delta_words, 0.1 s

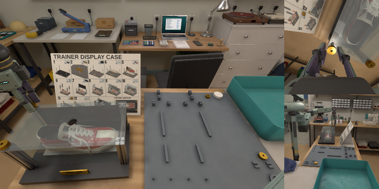R -399 341 339, 1 100 0, 44 0 -90, 35. Base. Head -29 41. Camera 534, 0 66 75, 100 0 0

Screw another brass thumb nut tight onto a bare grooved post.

R ccw 25 close 20 B500500500
